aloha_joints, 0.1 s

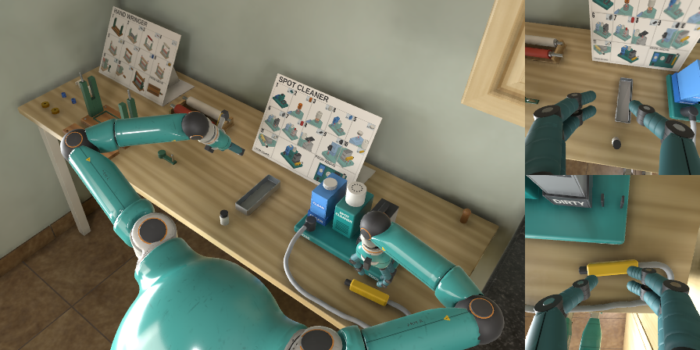R joints 106 68 -74 121 -92 86 -20, 459 -165 95, 15 -4 -99, 12 -99 6, 40, tips 0 -29 146, 12 28 147, -12 28 146. L joints 121 112 -81 131 -98 70 -34, 487 363 244, 62 7 -78, 10 -99 -1, 46, tips 0 32 145, 12 -31 147, -12 -31 146. Torso joints 414. Base. Camera -340 -430 1219, 56 46 -69, 63 -78 0
[2.119, 1.949, -1.411, 2.279, -1.716, 1.227, -0.588, 0.36, 0.000, 0.032, 0.145, 0.012, -0.031, 0.147, -0.012, -0.031, 0.146, 1.848, 1.194, -1.290, 2.114, -1.612, 1.509, -0.351, 0.32, 0.000, -0.029, 0.146, 0.012, 0.028, 0.147, -0.012, 0.028, 0.146, 0.414, 0.000, 0.000, 0.000]

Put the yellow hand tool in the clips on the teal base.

[2.119, 1.949, -1.410, 2.280, -1.716, 1.227, -0.588, 0.36, 0.000, 0.032, 0.145, 0.012, -0.032, 0.147, -0.012, -0.031, 0.146, 1.818, 1.243, -1.276, 2.145, -1.630, 1.464, -0.603, 0.32, 0.000, -0.029, 0.145, 0.012, 0.028, 0.146, -0.012, 0.028, 0.147, 0.414, 0.000, 0.000, 0.000]
